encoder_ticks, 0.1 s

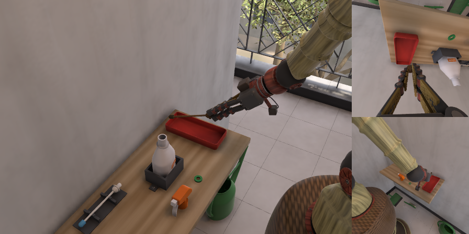R joints 67 -20 65 104 88 38 -135, 374 -363 1003, 72 -11 -69, 15 99 0, 11. Torso joints 259. Base. Camera 316 489 1715, 17 -74 -65, -98 -20 -2
2805,1825,2786,3230,3050,2478,512,11,259,0,0,2048

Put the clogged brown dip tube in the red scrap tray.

2813,1767,2948,3181,3256,2517,353,8,259,0,0,2048
